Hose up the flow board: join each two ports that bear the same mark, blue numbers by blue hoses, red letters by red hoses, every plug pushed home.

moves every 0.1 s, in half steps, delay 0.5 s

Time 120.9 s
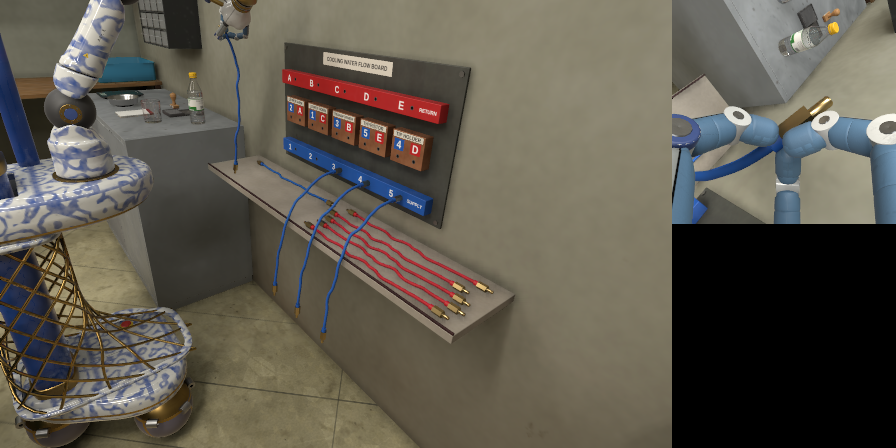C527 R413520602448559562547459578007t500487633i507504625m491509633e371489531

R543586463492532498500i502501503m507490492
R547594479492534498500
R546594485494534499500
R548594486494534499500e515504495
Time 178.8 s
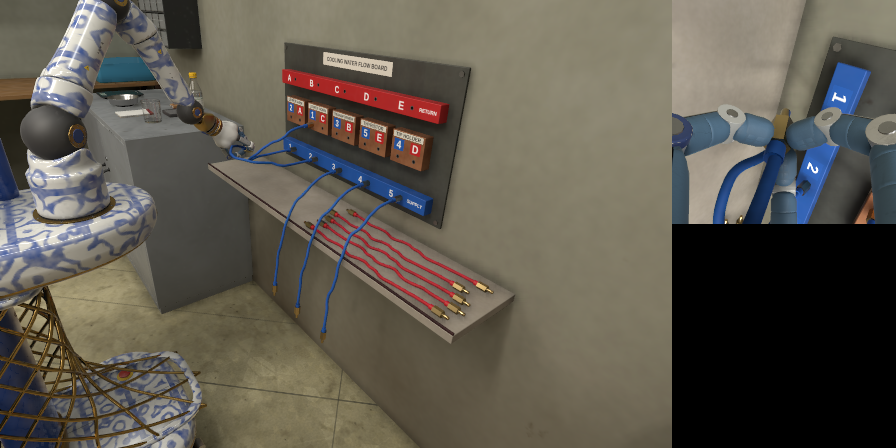C527 R431606584551559563566427516011t500484631i510505630m489506631e372500510

R538470522531518502500
R540472523532518505500
R540472526532518505500e506524517
R545474526530518504500
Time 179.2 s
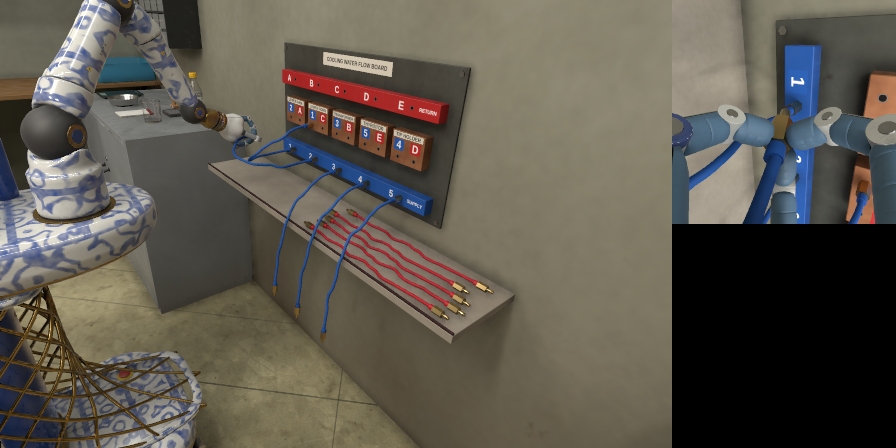C527 R438596590560544567569429485011t500484631i510505631m489506631e374501511

R543478525528518503500
R537482520522514502500
R524488514516510500500
R514492508509506501500
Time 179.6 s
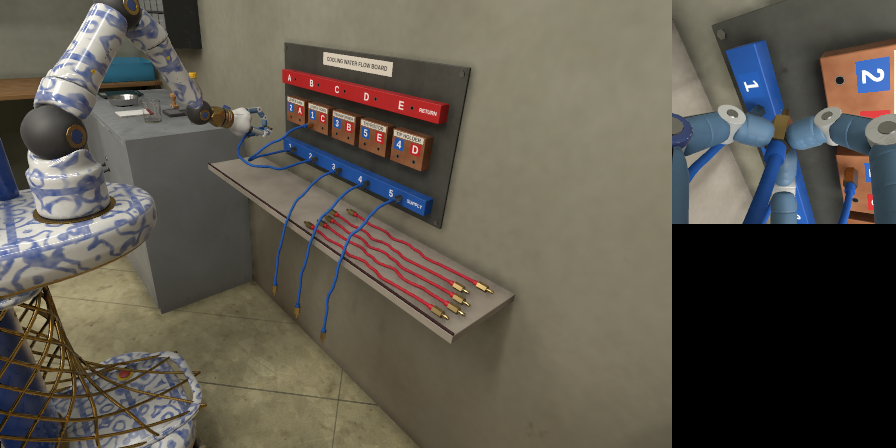C527 R446591594567532567567437462011t500484631i510505631m489506631e377504513

R505496503504502500500
hold
hold
Ri489493492m515487485
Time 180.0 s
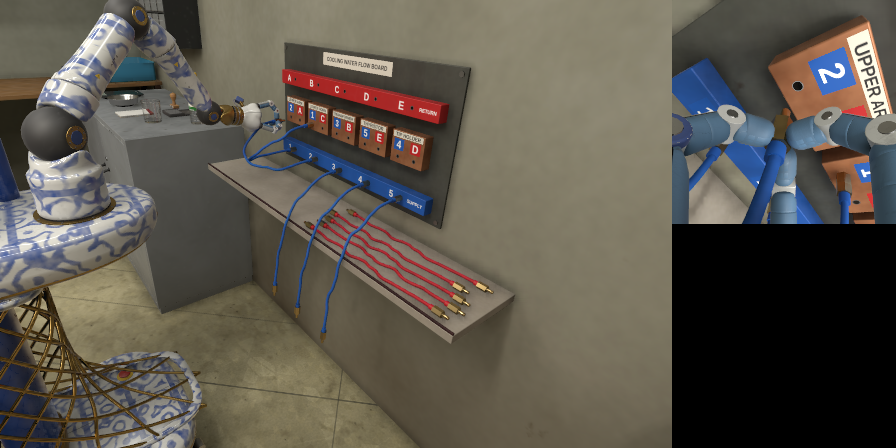C527 R456585600576519562562449440011t500484631i510505631m489506631e379510518

hold
R500500500t500515489i487492491m516486484
R502498508t500521482i478487480m524483472
R503496518498502499500t500523479i476486476m526482468
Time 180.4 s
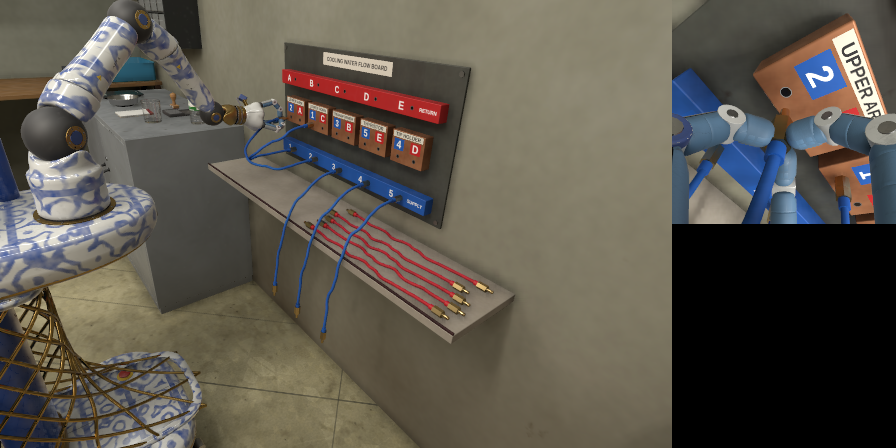C527 R457584601577517562561452437011t500484631i510505631m489506631e379511518

R505496519
R508496514500502500500m526482467
R511498509
R511500509
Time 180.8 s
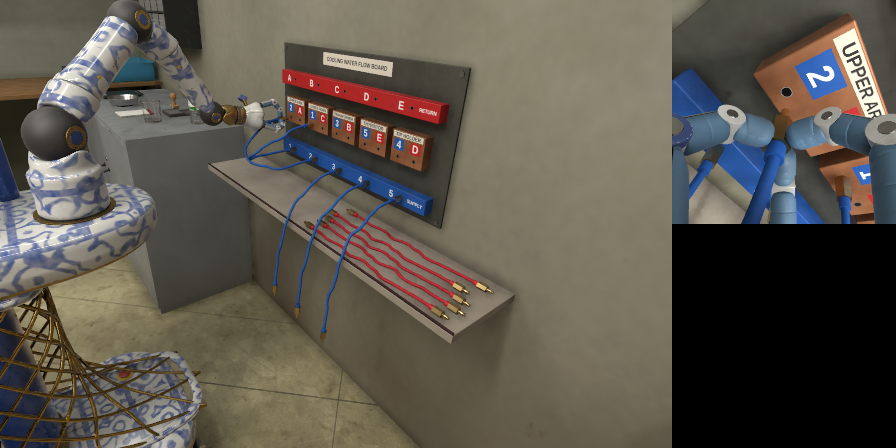C527 R457585601577518562561452438011t500484631i510505631m488506631e379511518

R509498508
R508498507
hold
R505500503
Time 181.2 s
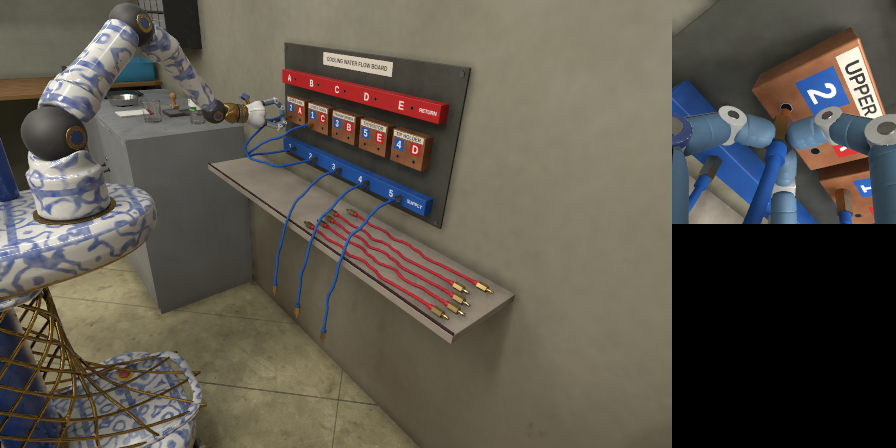C527 R459584605578518560560451437011t500485631i510505631m488506631e379513520

hold
hold
R510500506
R514500511
